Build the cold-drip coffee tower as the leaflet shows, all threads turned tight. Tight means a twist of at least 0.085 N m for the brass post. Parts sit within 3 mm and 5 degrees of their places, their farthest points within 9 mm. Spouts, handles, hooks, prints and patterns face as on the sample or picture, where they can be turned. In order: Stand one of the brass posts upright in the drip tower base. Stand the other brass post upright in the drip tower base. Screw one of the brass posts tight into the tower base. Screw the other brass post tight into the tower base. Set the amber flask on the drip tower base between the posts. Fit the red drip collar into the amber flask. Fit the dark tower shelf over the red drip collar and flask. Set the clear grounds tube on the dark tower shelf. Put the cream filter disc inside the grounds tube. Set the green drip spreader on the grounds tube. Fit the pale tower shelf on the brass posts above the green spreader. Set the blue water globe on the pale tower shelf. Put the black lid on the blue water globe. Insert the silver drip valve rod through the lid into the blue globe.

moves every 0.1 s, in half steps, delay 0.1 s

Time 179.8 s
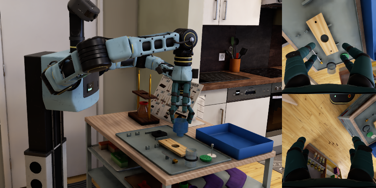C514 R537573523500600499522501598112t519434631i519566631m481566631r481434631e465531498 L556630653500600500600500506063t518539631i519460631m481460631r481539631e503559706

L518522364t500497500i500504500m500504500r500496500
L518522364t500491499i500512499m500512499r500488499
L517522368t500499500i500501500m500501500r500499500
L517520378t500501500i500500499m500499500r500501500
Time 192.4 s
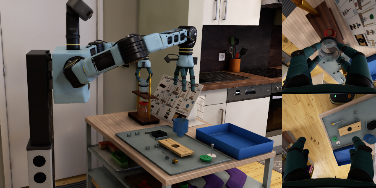C514 R549574602500600499483501598112t519434631i519566631m481566631r481434631e493531551 L509603777500600499600500491035t519525631i519474631m481474631r481525631e434554763

Li502519494m502520494r502481494
Li502519494m502520493r502481494
Li502519494m502520493r502481494
L499498496i502519494m502520493r502481494
L500498494i502519494m502520493r502481494
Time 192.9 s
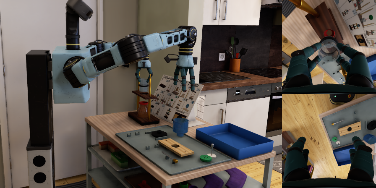C514 R549574602500600499483501598112t519434631i519566631m481566631r481434631e493531551 L509603777500600500600500491035t518526631i519474631m481474631r481525631e434554763

Li502519494m502520493r502481494
Li502519494m502520493r502481494
Li502519494m502520493r502481494
Li502519494m502520493r502481494
Li502519494m502520494r502481494
Li502519494m502520494r502481494
L498498506i502519494m502520493r502481494
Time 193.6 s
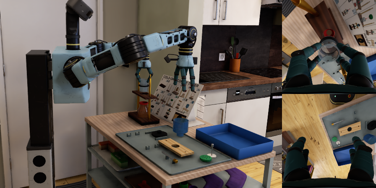C514 R549574602500600499483501598112t519434631i519566631m481566631r481434631e493531551 L510603776500600500600500491035t518526631i519474631m481474631r481525631e434554763

L501500521i502519494m502520493r502481494
L502506530i502519494m502520493r502481494
L501512525i502519494m502520493r502481494
L500516515i502519494m502520494r502481494
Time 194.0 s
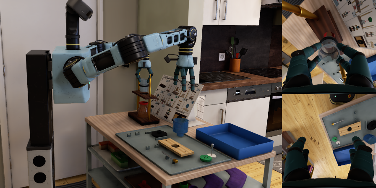C514 R549574602500600499483501598112t519434631i519566631m481566631r481434631e493531551 L510603780500600499600500491035t518526631i519474631m481474631r481525631e435554763

L499518504i502519494m502520494r502481494
L498518499i502519494m502520493r502481494
L497518497i502519494m502520493r502481494
L497522497i502519494m502520493r502481494
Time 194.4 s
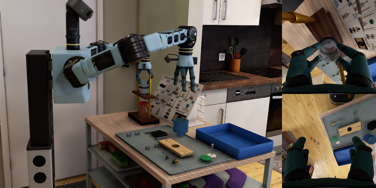C514 R549574602500600499483501598112t519434631i519566631m481566631r481434631e493531551 L510607781500600500600500491035t518526631i519474631m481474631r481525631e436555762

L497534497i502519494m502520493r502481494
L499542498i502519494m502520493r502481494
L499546498i502519494m502520494r502481494
L499536498i502519494m502520494r502481494
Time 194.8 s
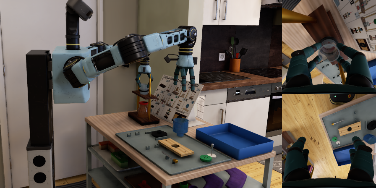C514 R549574602500600499483501598112t519434631i519566631m481566631r481434631e493531551 L510613781500600500600500491035t518526631i519474631m481474631r481525631e435556763

Li502519494m502520493r502481494
Li502519494m502520493r502481494
Li502519494m502520493r502481494
Li502519494m502520493r502481494
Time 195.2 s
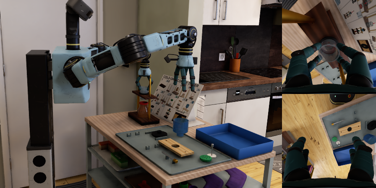C514 R549574602500600499483501598112t519434631i519566631m481566631r481434631e493531551 L510617781500600500600500491035t518526631i519474631m481474631r481525631e436557763

Li502519494m502520494r502481494
Lt500491498i502515496m502515496r502486496
Lt500497500i501505499m501505499r501495499
Lt500501500i500499500m500499500r500501500
Lt500503500i500497500m500497500r500503500
Lt500505500i500495500m500495500r500505500
Lt500508500i500493500m500493500r500508500
Lt500506500
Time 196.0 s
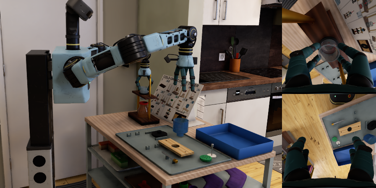C514 R549574602500600499483501598112t519434631i519566631m481566631r481434631e493531551 L510617781500600500600500491044t519530631i519470631m481470631r481530631e436557763

Lt500503500i500497500m500497500r500504500
Lr500501500
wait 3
L496494499
L496476499
L497454497
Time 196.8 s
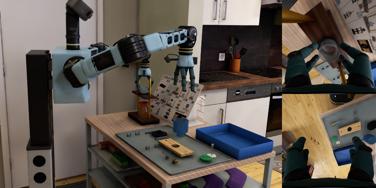C514 R549574602500600499483501598112t519434631i519566631m481566631r481434631e493531551 L510616781500600500600500491053t519535631i519466631m481466631r481535631e436557763

L488440492
L473440484
L445458473
L419476461
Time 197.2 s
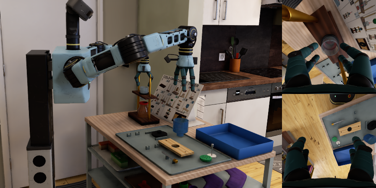C514 R549574602500600499483501598112t519434631i519566631m481566631r481434631e493531551 L509609780500600500600500491053t519535631i519466631m481466631r481535631e433556763

L401492446
L399496431
L421498416
L450500410
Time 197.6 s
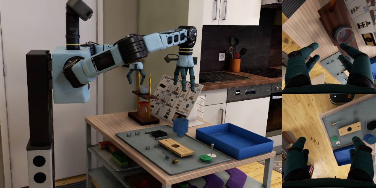C514 R549574602500600499483501598112t519434631i519566631m481566631r481434631e493531551 L495606773501600501600499491053t519535631i519466631m481466631r481535631e418558765

L477500417
L494500432
L499500458
hold
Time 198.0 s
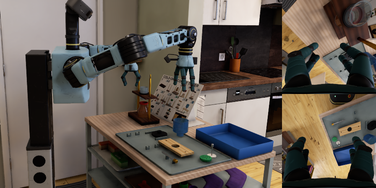C514 R549574602500600499483500598112t519434631i519566631m481566631r481434631e493531551 L489606760501600501600500491053t519535631i519466631m481466631r481535631e413559765

hold
L497498495500500500500
hold
hold
